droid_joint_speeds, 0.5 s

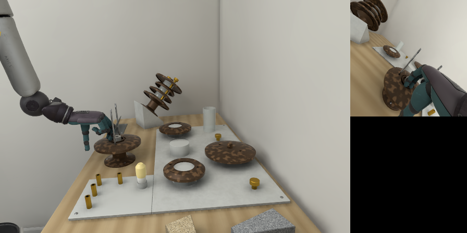R joints -55 42 -5 128 15 -48 3, 391 349 910, 29 24 -93, 77 51 38, 64, tips 10 -21 119, 22 55 123, 4 60 124, -10 40 66, -21 39 60. Torso joints 725. Base. Camera 853 -296 1197, -30 91 -28, 95 29 -5

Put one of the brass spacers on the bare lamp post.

[-0.01, -0.15, -0.01, 0.03, 0.03, 0.12, -0.05, 0.33, -0.002, 0.002, 0.001, -0.001, 0.008, 0.004, 0.000, -0.002, 0.003, 0.000, 0.000, 0.000, 0.000, 0.000, 0.000, 0.000, 0.000, 0.000, 0.000]
